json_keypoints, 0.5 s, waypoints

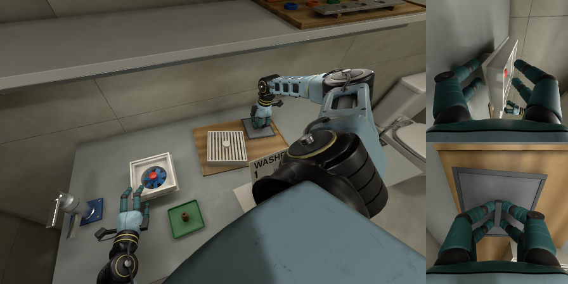R 356 -630 34, 0 0 -100, -86 52 0, 7, tips 19 -9 131, 19 14 131, -19 11 131, -19 -12 131. L 435 -38 69, 75 -56 -35, 28 -21 94, 56, tips 19 35 131, 19 -36 131, -19 -36 131, -19 35 131. Base. Head -46 52. Camera 105 -58 644, 43 -44 -79, -72 -70 0
{"right": {"points": [356.1, -630.3, 153.8, 367.3, -637.1, 33.7, 344.3, -623.2, 33.8], "thumb": [18.6, -9.0, 131.0], "index": [18.6, 14.0, 130.9], "middle": [-18.6, 10.9, 131.2], "ring": [-18.6, -12.3, 130.7]}, "left": {"points": [344.6, 29.4, 111.1, 445.6, -45.3, 104.5, 424.3, -29.7, 33.7], "thumb": [18.6, 35.5, 130.5], "index": [18.6, -36.3, 131.0], "middle": [-18.6, -35.9, 131.2], "ring": [-18.6, 35.4, 130.7]}, "base": [0.0, 0.0, 0.000], "head": [-0.801, 0.902]}

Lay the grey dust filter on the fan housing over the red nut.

{"right": {"points": [371.6, -561.3, 238.2, 380.1, -566.5, 118.2, 362.9, -556.3, 118.2], "thumb": [18.5, 0.4, 127.2], "index": [18.6, 0.1, 125.3], "middle": [-18.6, -3.6, 124.4], "ring": [-18.6, 0.7, 125.7]}, "left": {"points": [297.9, 63.2, 132.7, 398.9, -11.5, 126.3, 377.7, 4.1, 55.4], "thumb": [18.6, 35.3, 130.3], "index": [18.6, -36.4, 131.1], "middle": [-18.6, -36.3, 131.1], "ring": [-18.6, 35.6, 130.8]}, "base": [0.1, 0.0, 0.000]}
